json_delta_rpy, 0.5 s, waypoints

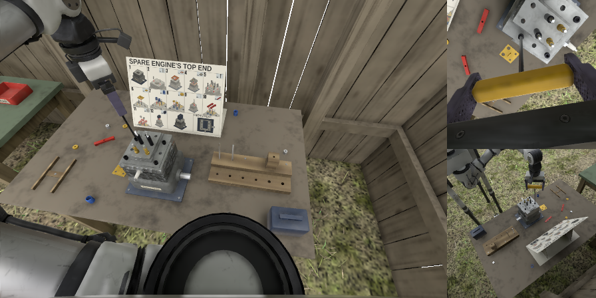R 648 289 356, 1 0 -100, -78 -62 0, 99. Base. Head 0 54. Camera 243 0 693, 59 0 -81, 0 -100 0

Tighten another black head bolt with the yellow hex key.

{"arm": {"position": {"x": -0.2, "y": 0.9, "z": -11.8}, "rotation": {"roll": -0.1, "pitch": 0.0, "yaw": -30.7}, "grip": 0.81}, "base": {"forward": 0.3, "left": 0.5, "turn_left": 0.0}}
